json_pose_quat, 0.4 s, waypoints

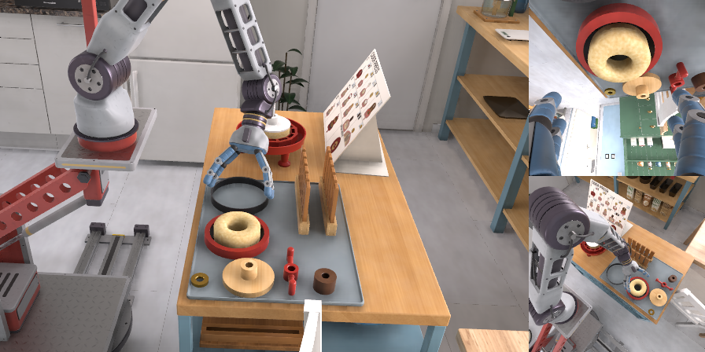R 613 -253 146, -17 -64 -75, 97 -25 0, 126, tips 19 -75 146, 18 75 146, -18 75 146, -18 -75 146. Base. Camera 645 -1350 859, 2 85 -53, 100 1 5
{"arm": {"position": [0.613, -0.253, 0.146], "rotation": [0.216, 0.740, 0.571, -0.283], "gripper": 0.126, "thumb": [0.019, -0.075, 0.146], "index": [0.018, 0.075, 0.146], "middle": [-0.018, 0.075, 0.146], "ring": [-0.018, -0.075, 0.146]}, "base": [0.000, 0.000, 0.000]}

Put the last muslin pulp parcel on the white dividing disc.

{"arm": {"position": [0.608, -0.286, 0.084], "rotation": [0.218, 0.741, 0.568, -0.284]}}
